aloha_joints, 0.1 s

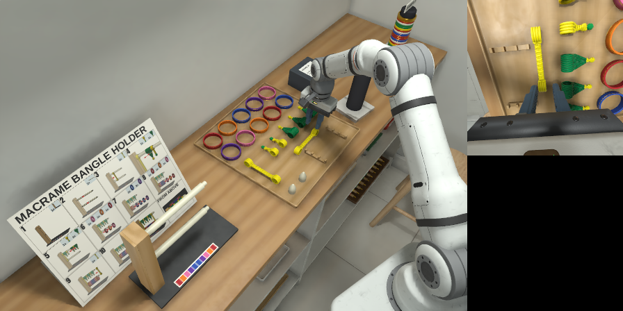R joints 19 51 81 0 48 53, 660 -208 70, 0 0 -100, 95 30 0, 27. Torso joints 518. Base. Camera 15 547 1015, 54 -36 -76, -56 -83 0
[0.335, 0.885, 1.415, 0.007, 0.839, 0.929, 0.25, 0.518, 0.000, 0.000, 0.000]

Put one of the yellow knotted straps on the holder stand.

[0.303, 0.842, 1.505, -0.001, 0.797, 0.966, 0.25, 0.518, 0.000, 0.000, 0.000]
